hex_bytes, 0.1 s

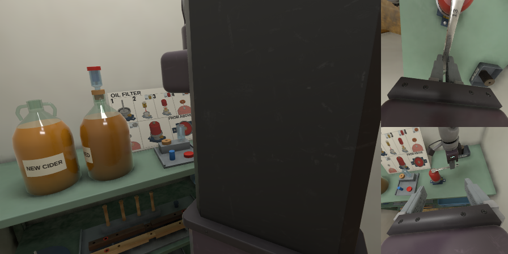R 332 43 780, -40 58 71, 88 0 48, 90. L 259 225 995, 0 100 3, -51 -2 86, 12. Base. Camera 361, -2 28 96, 100 6 0

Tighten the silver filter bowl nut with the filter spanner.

8008008008008008000A78097948007FD7F98DCFF8800800800
